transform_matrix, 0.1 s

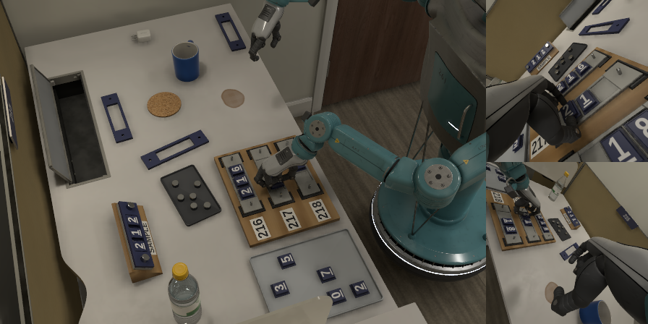R 597 -259 193, 0 0 -100, 87 50 0, 35, tips 15 12 111, 15 82 112, 6 44 74. L 676 48 30, 0 0 -100, -100 -2 0, 14, tips 17 -26 107, 17 -67 108, 7 -44 63. Base. Camera 1040 835 1228, -20 -58 -79, -94 33 0
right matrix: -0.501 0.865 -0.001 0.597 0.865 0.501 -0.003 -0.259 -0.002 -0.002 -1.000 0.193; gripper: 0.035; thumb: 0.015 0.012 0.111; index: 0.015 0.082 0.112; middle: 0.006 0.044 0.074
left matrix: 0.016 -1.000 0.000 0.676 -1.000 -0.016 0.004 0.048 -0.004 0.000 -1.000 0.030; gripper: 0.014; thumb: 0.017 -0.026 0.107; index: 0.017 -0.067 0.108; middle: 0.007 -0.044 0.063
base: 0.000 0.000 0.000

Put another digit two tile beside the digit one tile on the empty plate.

right thumb: 0.015 0.012 0.112; index: 0.015 0.082 0.113
left matrix: 0.007 -1.000 0.000 0.676 -1.000 -0.007 0.004 0.047 -0.004 0.000 -1.000 0.027; gripper: 0.000; thumb: 0.017 -0.031 0.104; index: 0.018 -0.059 0.105
